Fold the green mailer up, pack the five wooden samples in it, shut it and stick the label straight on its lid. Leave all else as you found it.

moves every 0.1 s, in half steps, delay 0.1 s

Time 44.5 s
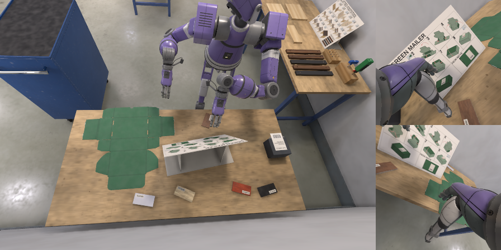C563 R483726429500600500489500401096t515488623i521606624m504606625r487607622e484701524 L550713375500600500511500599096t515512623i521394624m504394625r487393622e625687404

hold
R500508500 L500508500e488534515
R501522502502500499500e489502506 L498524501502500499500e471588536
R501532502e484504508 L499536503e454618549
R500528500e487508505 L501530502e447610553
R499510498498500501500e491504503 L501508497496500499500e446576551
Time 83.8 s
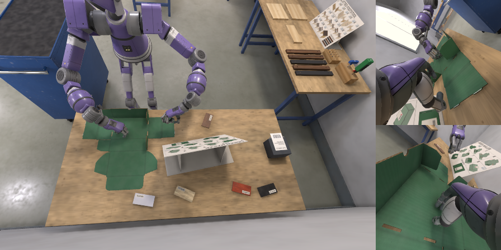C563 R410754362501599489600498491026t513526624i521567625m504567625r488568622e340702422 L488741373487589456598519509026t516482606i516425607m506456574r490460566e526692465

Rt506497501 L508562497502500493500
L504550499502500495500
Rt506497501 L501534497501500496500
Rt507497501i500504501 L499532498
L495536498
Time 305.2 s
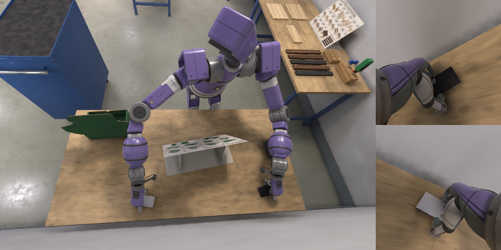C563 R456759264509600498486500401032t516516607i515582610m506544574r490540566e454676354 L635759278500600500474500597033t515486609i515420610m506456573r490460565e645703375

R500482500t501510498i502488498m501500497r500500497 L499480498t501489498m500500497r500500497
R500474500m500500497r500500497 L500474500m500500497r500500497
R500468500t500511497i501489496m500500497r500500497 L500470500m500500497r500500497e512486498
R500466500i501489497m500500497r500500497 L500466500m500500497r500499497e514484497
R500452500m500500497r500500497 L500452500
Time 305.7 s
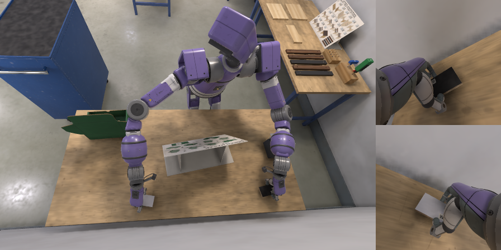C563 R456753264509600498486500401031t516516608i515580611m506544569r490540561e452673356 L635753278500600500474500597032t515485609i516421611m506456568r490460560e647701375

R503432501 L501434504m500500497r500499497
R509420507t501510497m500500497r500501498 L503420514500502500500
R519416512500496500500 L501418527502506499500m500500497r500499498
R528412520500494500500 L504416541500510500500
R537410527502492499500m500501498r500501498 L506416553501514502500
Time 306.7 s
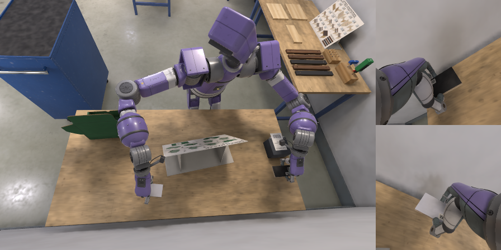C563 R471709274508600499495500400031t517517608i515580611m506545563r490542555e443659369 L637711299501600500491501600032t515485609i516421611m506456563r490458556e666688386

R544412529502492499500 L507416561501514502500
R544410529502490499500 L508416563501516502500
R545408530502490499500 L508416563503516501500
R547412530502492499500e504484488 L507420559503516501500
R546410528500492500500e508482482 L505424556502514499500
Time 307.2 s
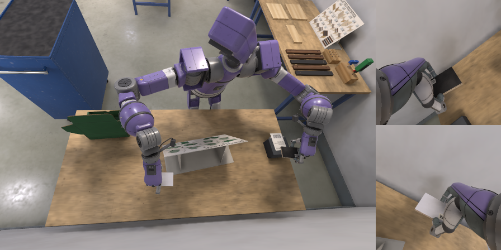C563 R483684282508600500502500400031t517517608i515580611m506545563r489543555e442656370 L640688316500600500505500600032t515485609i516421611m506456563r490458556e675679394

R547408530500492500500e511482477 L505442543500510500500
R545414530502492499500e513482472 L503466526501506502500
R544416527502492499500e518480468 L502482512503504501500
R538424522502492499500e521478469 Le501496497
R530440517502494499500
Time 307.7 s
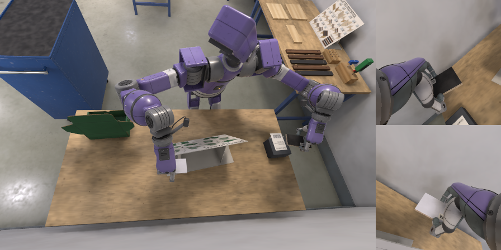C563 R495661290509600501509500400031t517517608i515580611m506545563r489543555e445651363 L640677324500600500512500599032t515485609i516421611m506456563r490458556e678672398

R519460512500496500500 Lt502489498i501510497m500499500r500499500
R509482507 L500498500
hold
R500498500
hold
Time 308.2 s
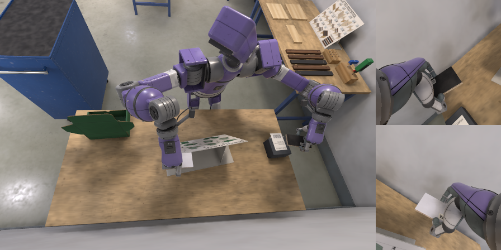C563 R499653292509600501512500401031t517517608i515580611m506545563r489543555e448648360 L640677324500600500512499599032t516485609i515421610m506455563r490457556e678672398

hold
B499499500
B498497500
B497494499
B495492499
B493490499
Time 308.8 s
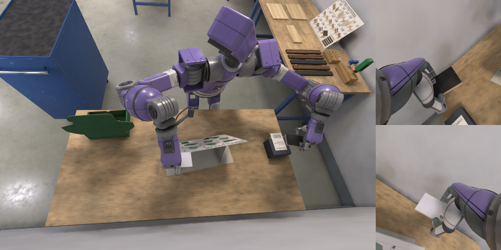C563 R498653292509600501512500401031t517517608i515580611m506545563r489543555e447648360 L639677324500600500512500599032t517485609i515421610m506455563r490457556e676672398

B492488499
B491486498
B489484498
B488482498
R498500501 B487480498
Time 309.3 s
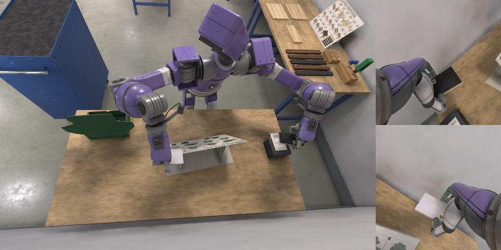C563 R489653295509600501511500401031t517517608i515580611m506545563r489543555e438648363 L631677327500600501512499599032t517485609i515421610m506455563r490457556e668672400

Rt499510496 B486478497
B484476497
B483474497
B482473497
B481472496
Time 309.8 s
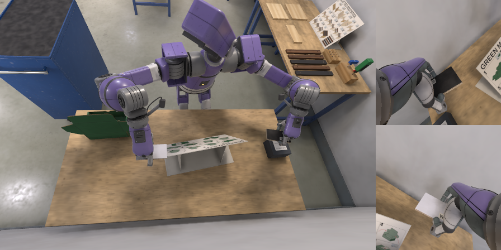C563 R473653301509600501510500401030t517518607i515581611m506545563r489543555e424648369 L616677331500600501513499599032t517485609i515421610m506455563r490457556e654672404

B480469496
B479468496
B478467496
B477466496
B476464496
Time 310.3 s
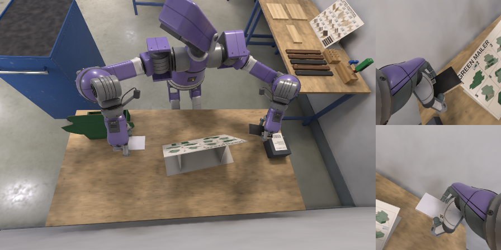C563 R452653308509600501509500400030t517518607i515581611m506545563r489543555e404648378 L595677336500600500515499599032t517485609i515421610m506455563r490457556e635672409

B476463496
B476463495
B474461495
B474462495
B474461495
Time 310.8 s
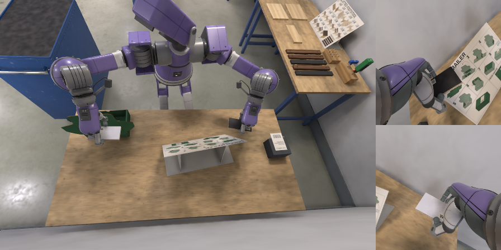C563 R427653318509600501507500400030t517518607i515581611m506545563r489543555e380648388 L571677343500600501517499599032t517485609i515421610m506455563r490457556e611672416

B474461495
B474459496
B473459496
B473459495
Lt499489499 B473460495
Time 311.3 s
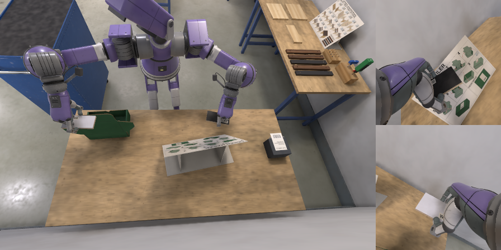C563 R401653329509600500505500400030t517518607i515581611m506545563r489543555e355648400 L545677352500600501518499598032t517485609i515421610m506455563r490457556e587672423

B474460495
B474461495
B474461495
B474461495
B474461495
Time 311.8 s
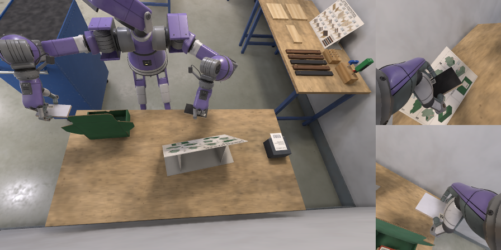C563 R374653340509600500504500400030t517518607i515581611m506545563r489543555e330648412 L518677361500600501520499598032t515485609i515421610m506455563r490457556e562672431

Lt501489498 B475462496
B476464496
B477464496
B478466496
B478467496
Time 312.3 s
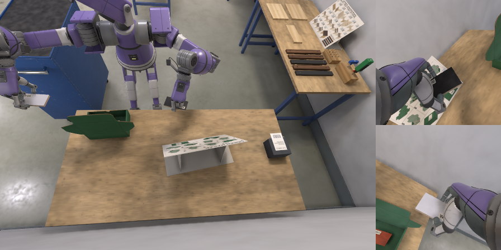C563 R350653352509600500502500400030t517518607i515581611m506545563r489543555e307648424 L494677369500600500522500598032t515485609i515421610m506455563r490457556e539672439

B479469496
B480470496
B481472497
B482472497
B484474497
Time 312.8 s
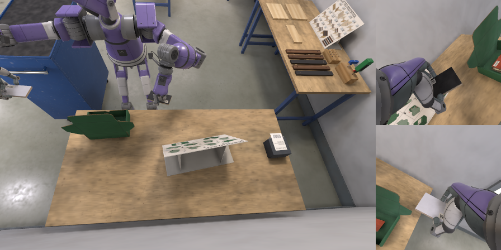C563 R330653361509600500500500400030t517518607i515581611m506545563r489543555e287648435 L474677377500600500523499597032t515485609i515421610m506455563r490457556e520672446

B485477497
Lt502489498i501510498 B485478497
B487481497
B488482498
B489484498
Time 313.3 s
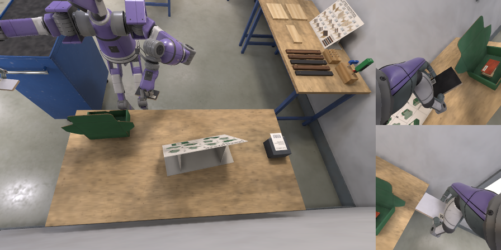C563 R314653369509600500499500400030t517518607i515581611m506545563r489543555e273648442 L459677383500600500524500597032t516485609i515421610m506455563r490457556e506672451

B491486498
B493488499
B494490499
B495493499
B496495499
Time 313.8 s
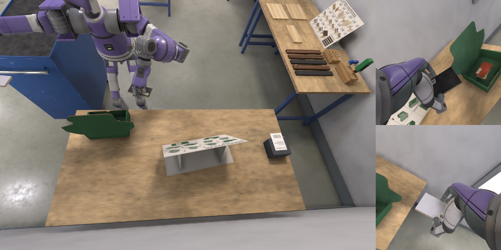C563 R306653373509600500499500400030t517518607i515581611m506545563r489543555e265648447 L451677386500600500525499597032t516485609i515421610m506455563r490457556e497672454

hold
hold
hold
hold
hold
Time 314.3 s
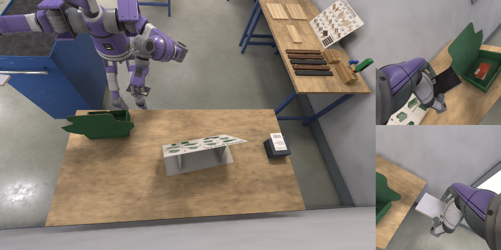C563 R304653374509600500499500400030t517518607i515581611m506545563r489543555e263648448 L449677387500600500525499597032t516485609i515421610m506455563r490457556e496672455

L489510498500498500500
L476524494500496500500
L457540488500492500500
L443554484500490500500
L434564483500488500500
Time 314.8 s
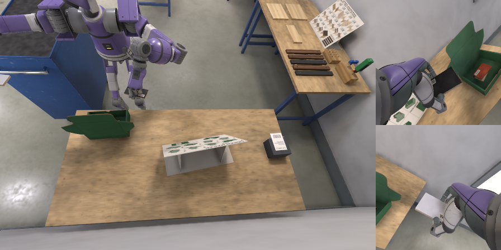C563 R304653374509600500499500400030t517518607i515581611m506545563r489543555e263648448 L444682385500600501522499598032t516485609i515421610m506455563r490457556e494675453

L430566483500486500500
L430566483498486501500
L430566483498488501500
L432566482500488500500
L432568482500486500500
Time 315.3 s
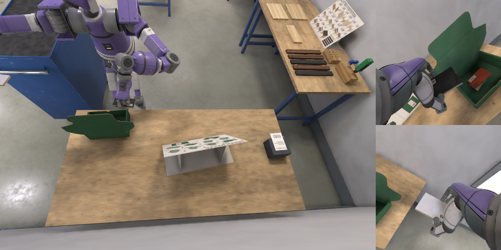C563 R304653374509600500499500400030t517518607i515581611m506545563r489543555e263648448 L425700381500600500510500600032t516485609i515421610m506455563r490457556e483685444

L430568483497486499500
L430568483497488499500
L432566482500488500500
L433566484500486500500e439530479
L433564484498488501500e440526481
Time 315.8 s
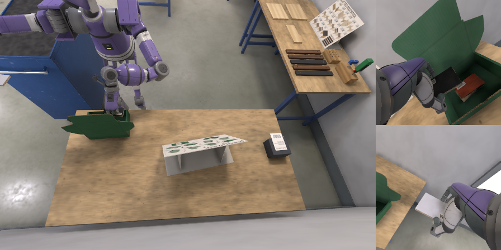C563 R304653374509600500499500400030t517518607i515581611m506545563r489543555e263648448 L407718376500600501497499600032t516485609i515421610m506455563r490457556e467696437

L439558484498490501500
L453546487498492501500
L469530492498494501500
L484514497500496500500
L496504499
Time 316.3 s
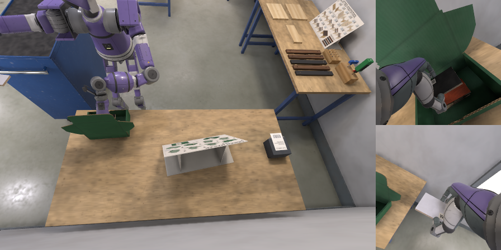C563 R304653374509600500499500400030t517518607i515581611m506545563r489543555e263648448 L392732372500600500488500599032t516485609i515421610m506455563r490457556e454701433

hold
hold
L500514500
L500534500
L500554500
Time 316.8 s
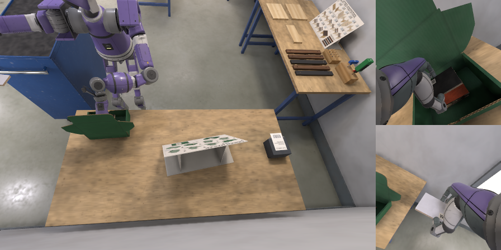C563 R304653374509600500499500400030t517518607i515581611m506545563r489543555e263648448 L392734372500600500487500599032t516485609i515421610m506455563r490457556e453702434

L502564499
L500562500
L500552500e500512513
L500534500
L502520499
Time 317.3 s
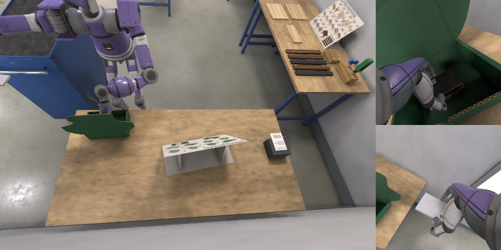C563 R304653374509600500499500400030t517518607i515581611m506545563r489543555e263648448 L392749372500600500488500599032t516485609i515421610m506455563r490457556e452707438

L501510502
Lt500489497
hold
hold
hold
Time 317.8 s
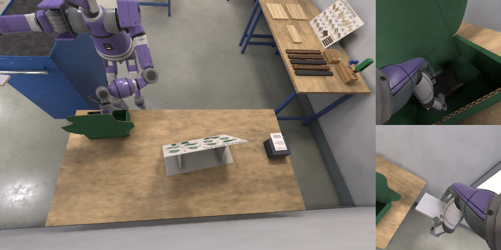C563 R304653374509600500499500400030t517518607i515581611m506545563r489543555e263648448 L392752372500600500488500599032t516485608i515421610m506455563r490457556e452708438

R513510500 L500498500t500495499i501505499
R528524501 L500496500t500500501i500501500
R547542500500498500500 L499490498t500501502i500499502
R561556499500496500500 L500482500t500501502i500499503
R568564499500496500500 L500474500t500501503i500498505
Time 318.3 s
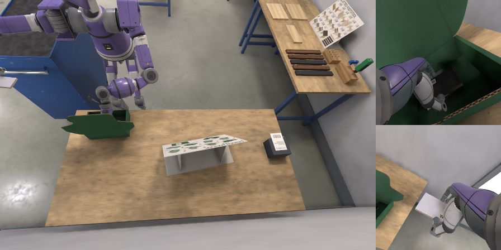C563 R310658374509600500499500400030t517518607i515581611m506545563r489543555e264649447 L392751372500600500487500599034t516486609i515419611m506455563r490457556e452708438

R572566499 L500466500t500505508i500494509m500501504r500501503
R577568500500496500500 L500448500500502500500t500508512i500490511m500500506r500502506
R576568498 L504432501t499515511i500486508m500500506r500503507
R574566499499496498500 L516430509500508500500t500512506i500491503m500500506r500501505e528472488
R575568501499496498500e525514463 L530436519500516500500t501506502i500496501m500501505r500501504e548470497
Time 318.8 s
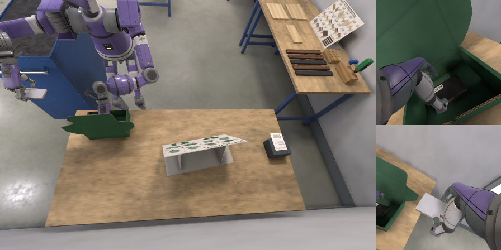C563 R330677373508600500502500400030t517518607i515581611m506545563r489543555e267653440 L392739373500600500488500599051t516496623i515406625m506456569r490459562e453704436

R577568500500496500500e528512460 L551448530500526500500t500503500
R576566498e535518455 L566460536500532500500m500500502
R577568500500498500500 L572468540502536499500
R575568501499496498500 L573470544502538499500
R575568501499496498500 L576470545503538501500
